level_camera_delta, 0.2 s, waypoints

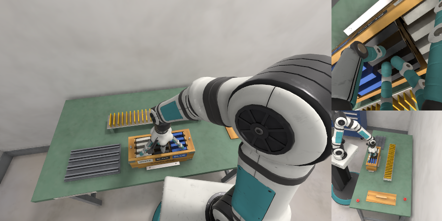R -20 689 323, -3 100 -2, -18 2 98, 15, tips 0 -16 146, 101 -32 139, 9 12 146, -9 12 146, -99 -32 141. Base. Camera 826, 0 79 62, 100 0 0

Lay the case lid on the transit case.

R500496500500500500502t500500500i506498495m501501500r500500500l489497491 B500500500
